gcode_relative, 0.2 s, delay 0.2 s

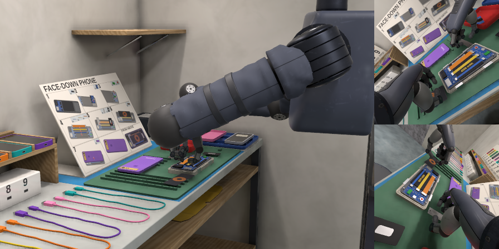R 499 -268 866, 0 2 -100, 15 99 2, 14, tips 17 26 106, 17 67 108, 6 44 74, -10 40 66, -22 39 59. L 429 -87 894, 4 -1 -100, -98 22 -4, 4, tips 17 -33 106, 18 -61 108, 7 -43 74, -10 -40 66, -22 -39 59. Base. Camera 54 1215 1291, 27 -94 -20, -96 -27 0

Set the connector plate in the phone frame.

T1 G91 G1 X-0.1 Y-0.1 Z-4.5 A-0.3 B0.0 C-0.2 S14.7
T2 G91 G1 X0.0 Y0.0 Z0.0 A0.0 B0.0 C0.0 S4.1
